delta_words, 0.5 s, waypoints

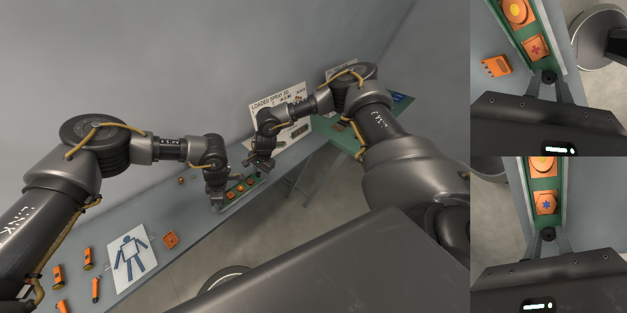R 109 596 428, 0 100 0, -73 0 69, 28. L -61 595 295, 0 100 0, 2 0 -100, 27. Base. Camera 634, 0 74 67, 100 0 0

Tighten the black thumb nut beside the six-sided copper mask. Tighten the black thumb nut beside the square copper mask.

R right 0 cw 58 close 11 L left 1 tipaway 0 close 10 B500500500
